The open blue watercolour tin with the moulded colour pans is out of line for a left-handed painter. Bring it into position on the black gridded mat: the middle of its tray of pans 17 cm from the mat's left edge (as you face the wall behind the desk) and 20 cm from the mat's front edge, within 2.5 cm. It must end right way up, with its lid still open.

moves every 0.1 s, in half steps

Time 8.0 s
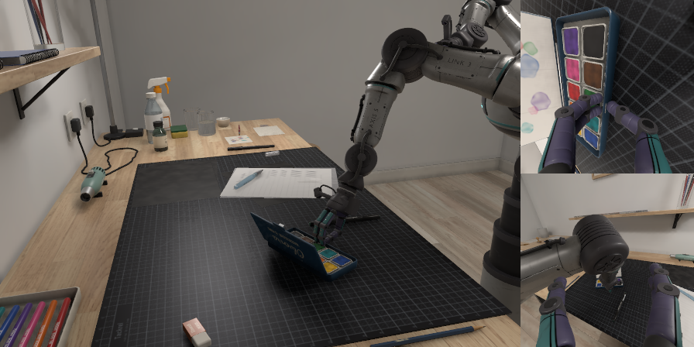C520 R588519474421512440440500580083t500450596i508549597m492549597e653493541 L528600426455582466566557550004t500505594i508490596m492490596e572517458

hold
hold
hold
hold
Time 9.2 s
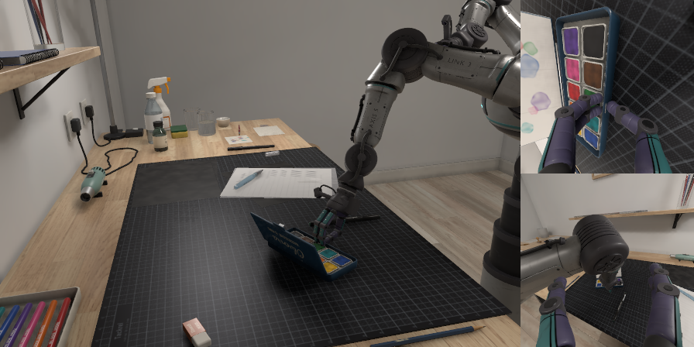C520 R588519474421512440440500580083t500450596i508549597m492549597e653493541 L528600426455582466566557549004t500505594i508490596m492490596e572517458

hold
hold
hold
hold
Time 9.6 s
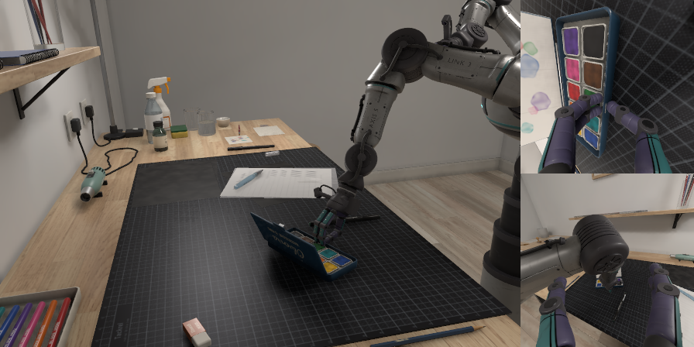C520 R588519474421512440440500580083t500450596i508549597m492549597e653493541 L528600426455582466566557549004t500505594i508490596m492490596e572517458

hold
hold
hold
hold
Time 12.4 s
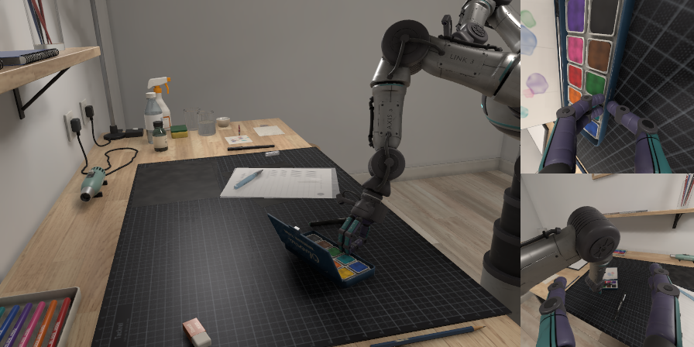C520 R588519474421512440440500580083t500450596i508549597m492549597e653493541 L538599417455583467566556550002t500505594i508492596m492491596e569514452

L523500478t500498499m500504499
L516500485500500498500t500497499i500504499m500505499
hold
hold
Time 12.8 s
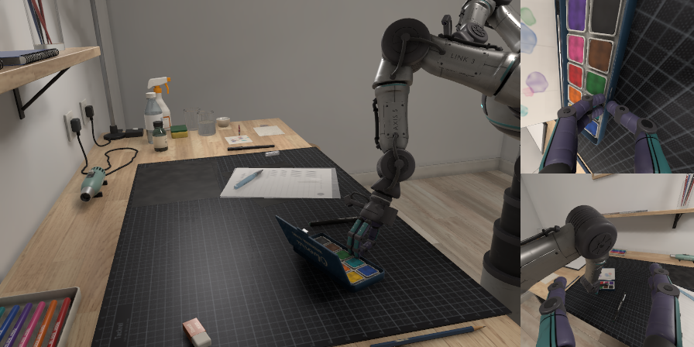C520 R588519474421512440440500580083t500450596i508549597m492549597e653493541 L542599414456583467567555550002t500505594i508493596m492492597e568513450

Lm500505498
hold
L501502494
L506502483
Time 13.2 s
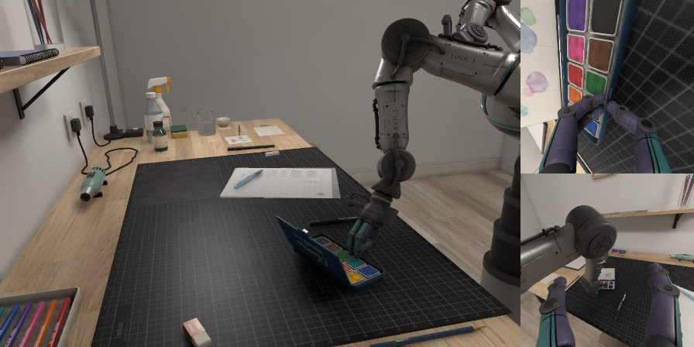C520 R588519474421512440440500580083t500450596i508549597m492549597e653493541 L542599414456583467567555550001t500505594i508493596m492492596e568513449

L508502475
L509502476
L506502483
L503502492
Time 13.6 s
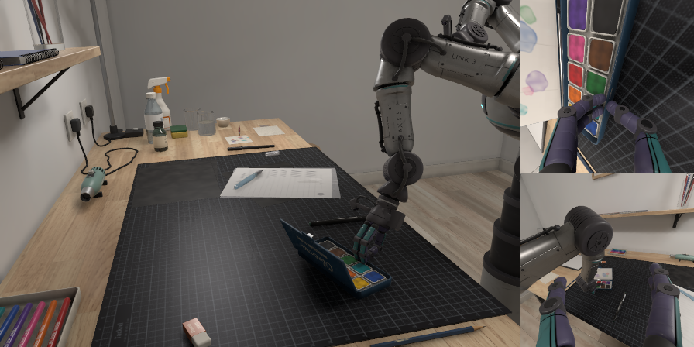C520 R588519474421512440440500580083t500450596i508549597m492549597e653493541 L543599409456583467567555550001t500505594i508493596m492492596e567513446

hold
hold
L500500498t500498499i500502500m500504499
Lt500499500i500501500m500501500
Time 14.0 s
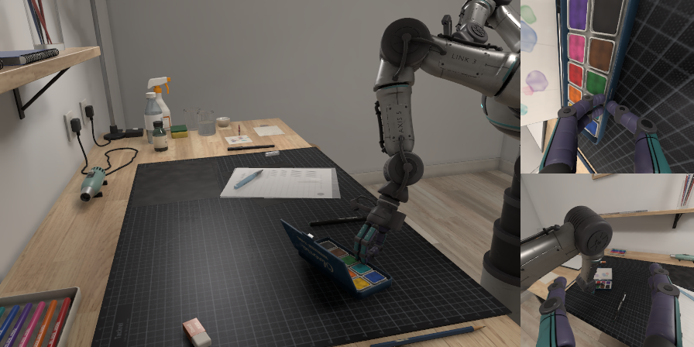C520 R588519474421512440440500580083t500450596i508549597m492549597e653493541 L543599409456584467567555550001t500505594i508493596m492492596e566513445

L500498498t500501500i500499500m500499500
L500494500
L500482500t500501500i500499500m500499500
L500468500t500501500i500498500m500498500
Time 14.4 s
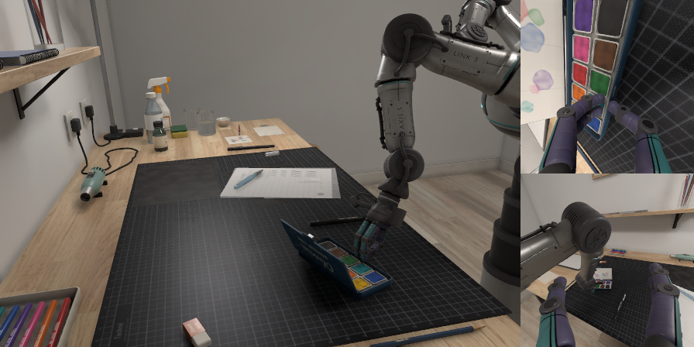C520 R588519474421512440440500580083t500450596i508549597m492549597e653493541 L543597409456584467567555550004t500506595i508492596m492491597e567511445

L502450500t500503500i500496500m500496500
L506436501t500509501i500492501m500493500
L508432503t500512501i500489501m500491500
L509434505t500514501i500488500m500489500
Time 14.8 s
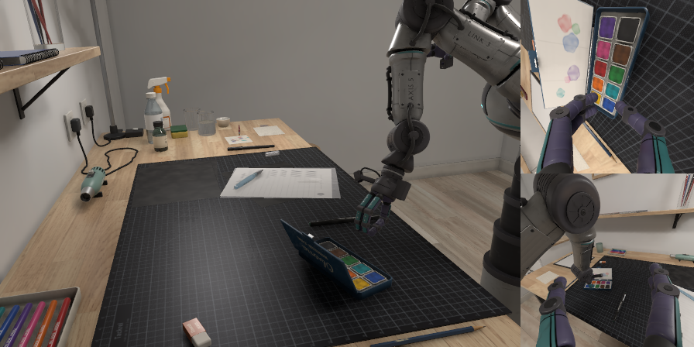C520 R588519474421512440440500580083t500450596i508549597m492549597e653493541 L545583409456584467567555550022t500516596i508483597m492483597e573499444

L510444502t500513500i500487500m500488500
L510456502t500512500i500489500m500489500
L506476501i500493500m500493500
hold
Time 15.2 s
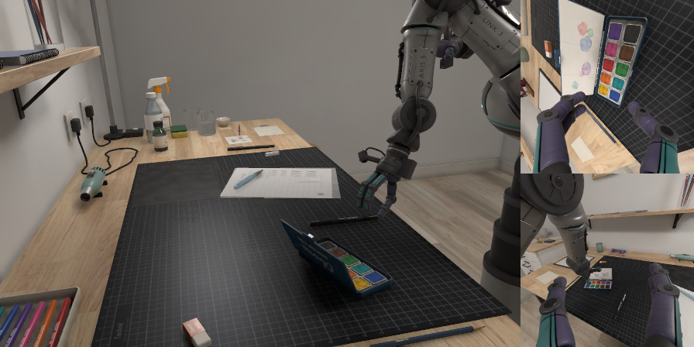C520 R588519474421512440440500580083t500450596i508549597m492549597e653493541 L546576410456584467567555550046t500529596i508472597m492472597e581491444

L500498500
hold
L500500500
hold
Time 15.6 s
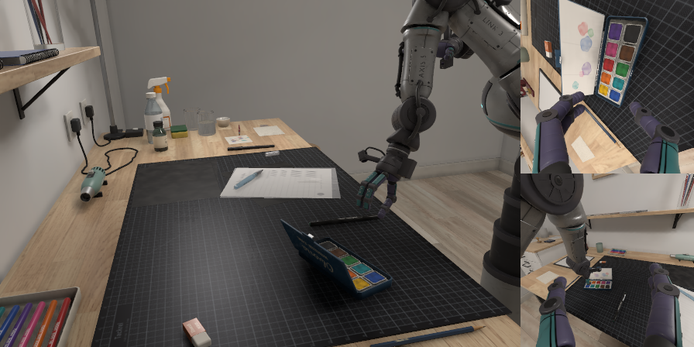C520 R588519474421512440440500580083t500450596i508549597m492549597e653493541 L546576410456584467567555550048t500530596i508471597m492471597e581490444

hold
hold
hold
hold
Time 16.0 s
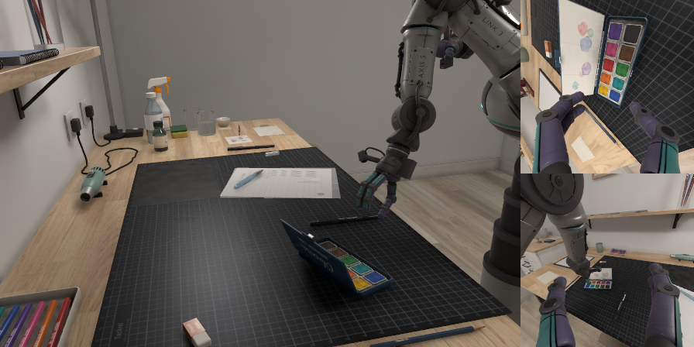C520 R588519474421512440440500580083t500450596i508549597m492549597e653493541 L546576410456584467567555550048t500530596i508471597m492471597e581490444

hold
hold
hold
hold
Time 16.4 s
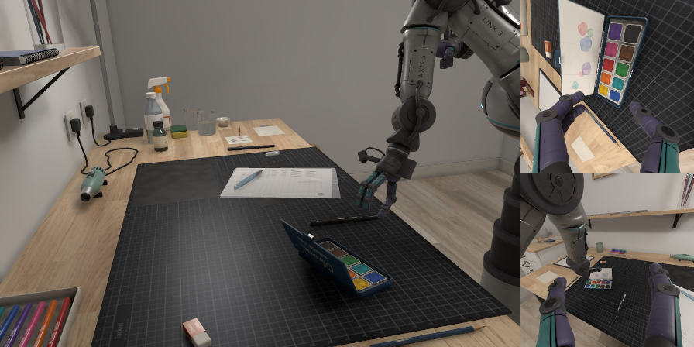C520 R588519474421512440440500580083t500450596i508549597m492549597e653493541 L546576410456584467567555550048t500530596i508471597m492471597e581490444

hold
hold
hold
hold
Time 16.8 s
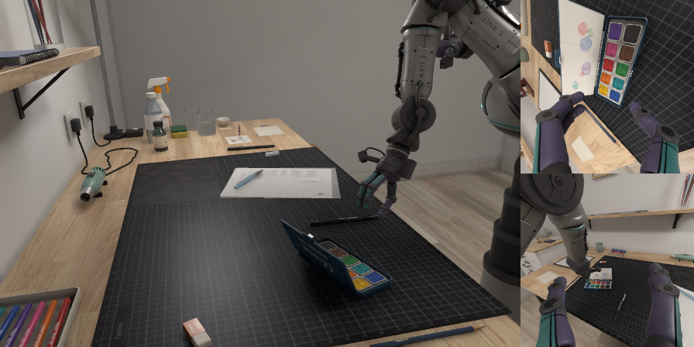C520 R588519474421512440440500580083t500450596i508549597m492549597e653493541 L546576410456584467567555550048t500530596i508471597m492471597e581490444

done
